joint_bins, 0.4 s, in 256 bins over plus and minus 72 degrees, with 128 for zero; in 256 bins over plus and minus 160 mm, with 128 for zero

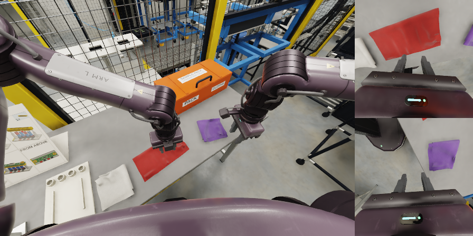R joints 130 64 -126 132 -80 13 61, 358 -255 182, 0 0 -100, 100 7 0, 39. L joints 115 10 -120 115 -57 12 22, 362 9 111, 0 0 -100, 17 -99 0, 40. Torso joints 774. Base. Head -6 53. Camera 128 -7 627, 60 -6 -80, -10 -100 0

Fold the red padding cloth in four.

126 125 129 129 130 128 135 90 128 130 127 128 128 128 128 92 128 128 128 128 128 128
